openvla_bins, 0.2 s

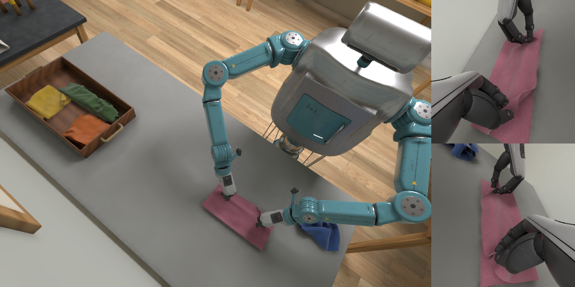R 43 204 1003, -13 43 89, 32 87 -38, 0, tips 15 44 122, 20 56 124, 4 55 124. L 199 321 961, -7 47 88, 98 -15 16, 0, tips 16 -41 123, 21 -55 125, 5 -54 125. Base. Camera 1792, 12 -47 -87

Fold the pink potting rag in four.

128 129 129 127 128 128 0 128 128 128 128 128 128 128 128 128 128 129 129 128 127 128 0 128 128 128 128 128 128 128 128 128 128 128 128
